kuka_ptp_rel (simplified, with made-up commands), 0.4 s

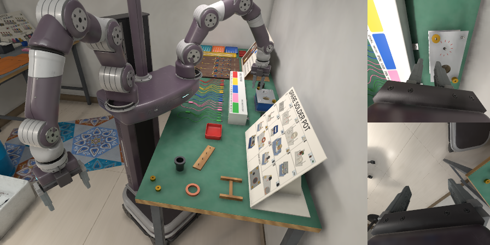R joints 60 13 38 96 0 33 -60, 239 -499 940, 0 0 -100, 0 100 0, 94. L joints 63 27 32 86 0 34 -132, 248 556 910, 1 1 -100, 93 36 1, 31. Torso joints 722. Base. Camera 756 -555 1482, -57 58 -58, 71 70 0

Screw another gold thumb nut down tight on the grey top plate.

L: PTP_REL {A1 -11.21, A2 -10.59, A3 5.69, A4 13.37, A5 -0.85, A6 -8.32, A7 23.69}
